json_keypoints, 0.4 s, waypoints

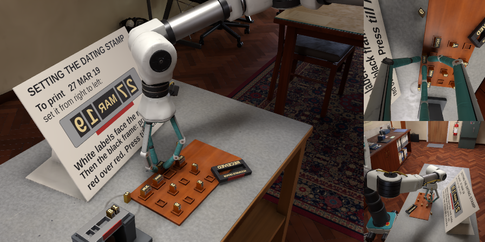R 574 -69 36, 0 0 -100, -86 52 0, 20, tips 0 -17 199, 14 8 199, -14 8 199. Base. Camera 190 571 650, 37 -75 -55, -89 -45 0
{"arm": {"points": [573.8, -69.2, 156.0, 590.7, -79.2, 36.0, 556.4, -58.3, 36.1], "thumb": [0.0, -17.1, 198.8], "index": [13.8, 8.3, 199.1], "middle": [-14.1, 8.2, 198.8]}, "base": [0.0, 0.0, 0.000]}

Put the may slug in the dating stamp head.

{"arm": {"points": [573.8, -67.8, 154.1, 589.3, -78.5, 34.1, 557.6, -58.9, 34.0], "thumb": [0.0, -12.7, 199.8], "index": [10.7, 6.0, 199.7], "middle": [-10.4, 6.1, 199.8]}, "base": [0.0, 0.8, 0.000]}
